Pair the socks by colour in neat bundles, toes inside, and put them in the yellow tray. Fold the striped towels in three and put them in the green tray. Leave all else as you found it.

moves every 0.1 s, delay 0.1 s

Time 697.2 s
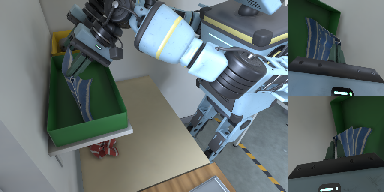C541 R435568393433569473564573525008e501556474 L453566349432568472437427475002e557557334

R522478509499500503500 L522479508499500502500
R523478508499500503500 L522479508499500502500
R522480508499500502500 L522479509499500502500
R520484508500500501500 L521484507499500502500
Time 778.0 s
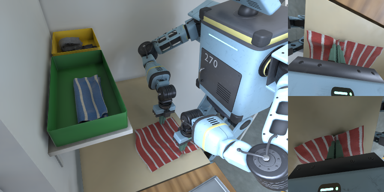C541 R528689412495600497592506539002e506617485 L547687369493600496411492455002e586609306

R491473499498501506500 L486473497498506505500
R490473499498502506500 L486473497497506505500
R490473499498502507500 L485474497497505506500
R488472498498501508500 L484473497497503507500
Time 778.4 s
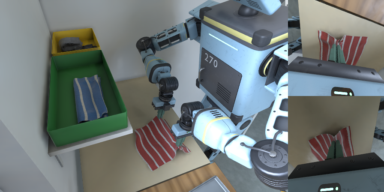C541 R523677412485599494592516536002e503611486 L540675368484599493409483463002e584603305

R485472498497500508500 L482473496497501508500e494483498
R482472498497500508500 L480473496497500508500
R479472497497500508500 L478472496497500508500
R477470496497500509500 L477470496496500509500
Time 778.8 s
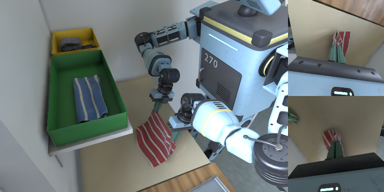C541 R515664410473596489589529535002e500604487 L532662366472595489411470464002e582596304

R477469497497500510500 L477470497496500510500
R476468497496500510500e495479504 L477469497496500510500
R477468497496500510500 L478467497496500510500
R480466497496500511500 L481466497496500510500
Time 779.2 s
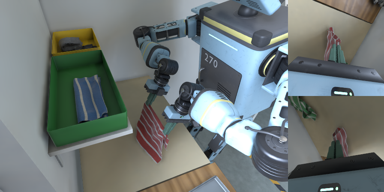C541 R505650408459590483583544533002e498595489 L522648364459589483417455467002e579589305

R482465498496500511500 L483466497496500510500
R485463498496500511500 L485464498496500511500e497482501
R487462499497500511500 L487462499496500511500e497480501
R488459500496501511500 L488460499496500511500
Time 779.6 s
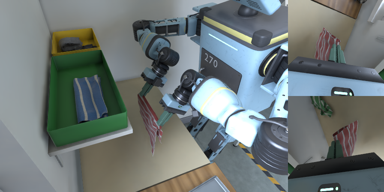C541 R498633407445581478575559530002e497587490 L515631363445580478425440470002e578581305

R489459500496501511500 L489459499496500511500
R490457500496500512500 L489457499495500512500
R491456500496500512500e500476503 L490457499495500512500
R491457500496500510500e501476502 L491458500496500510500
